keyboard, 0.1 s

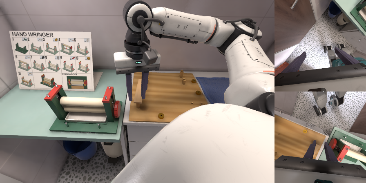R -2 320 331, -1 100 0, -98 0 -21, 37. L -388 159 -116, 0 100 0, 67 0 74, 128. Base. Head -48 42. Camera 1335, 0 67 74, 100 0 0

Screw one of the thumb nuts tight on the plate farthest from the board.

R> d19 f11 s1 q3
